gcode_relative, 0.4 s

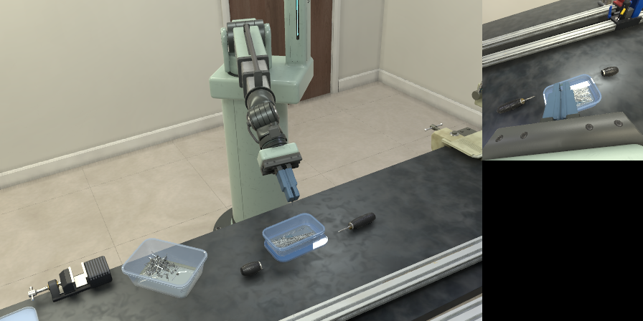R 816 358 119, 67 49 -56, 59 -81 0, 4. Camera 1733 593 792, -80 -31 -52, -32 94 -7

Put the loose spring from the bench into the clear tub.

G91 G1 X72.7 Y-60.0 Z0.7 A-1.0 B1.1 C-4.9 S6.3
